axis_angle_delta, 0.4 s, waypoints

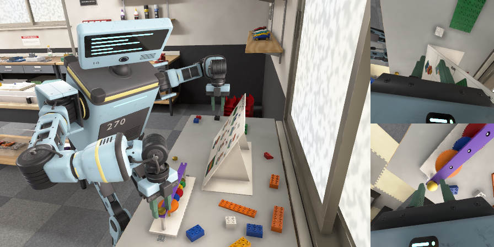R 570 -205 92, 0 0 -100, 6 100 0, 38. L 331 401 181, 0 0 -100, 87 50 0, 34. Base. Camera 1050 -571 638, -64 65 -41, 73 68 -5

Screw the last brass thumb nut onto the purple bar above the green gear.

right position: -3.1 3.6 3.1; rotation: 0.01 -0.01 1.00 5.6; gripper: 3.4
left position: 0.0 0.0 0.0; rotation: -0.58 0.82 -0.01 0.4
base: 0.0 0.0 0.0
